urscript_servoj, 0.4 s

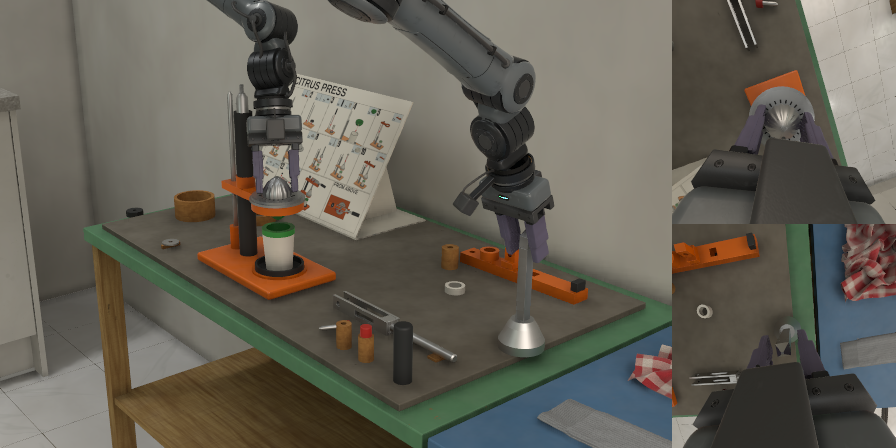R joints 52 62 -84 72 -37 -8 90, 523 -493 948, 35 3 -94, 8 -100 0, 38. L joints 69 13 -108 84 -53 -3 39, 378 -35 963, -17 -28 -94, -87 50 1, 51. Torso joints 643. Base. Camera -523 -1416 1467, 56 76 -33, 80 -60 -1
servoj([0.9008, 1.0847, -1.4736, 1.2610, -0.6416, -0.1351, 1.5627]) # right
rq_move(152) # right
servoj([1.2018, 0.2240, -1.8826, 1.4665, -0.9260, -0.0542, 0.6721]) # left
rq_move(117) # left
set_torso([0.643])
set_base([0.000, 0.000, 0.0000])

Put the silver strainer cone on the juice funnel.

rq_move(255) # right
rq_move(85) # left
